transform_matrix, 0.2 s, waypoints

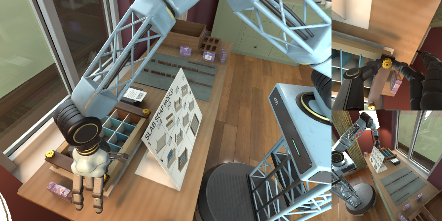R 762 249 115, 0 0 -100, 2 100 0, 22, tips 0 -23 175, 30 97 175, 0 22 178, -30 97 175. Base. Camera 549 500 726, 4 -70 -72, -99 -12 6
matrix: -1.000 0.017 0.002 0.762 0.017 1.000 0.001 0.249 -0.002 0.001 -1.000 0.115; gripper: 0.022; thumb: 0.000 -0.023 0.175; index: 0.030 0.097 0.175; middle: 0.000 0.022 0.178; ring: -0.030 0.097 0.175
base: 0.000 0.000 0.000

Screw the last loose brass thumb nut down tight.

matrix: -0.951 0.309 0.002 0.763 0.309 0.951 0.001 0.249 -0.002 0.001 -1.000 0.117; gripper: 0.008; thumb: 0.000 0.003 0.163; index: 0.030 0.095 0.176; middle: 0.000 -0.019 0.156; ring: -0.030 0.096 0.176
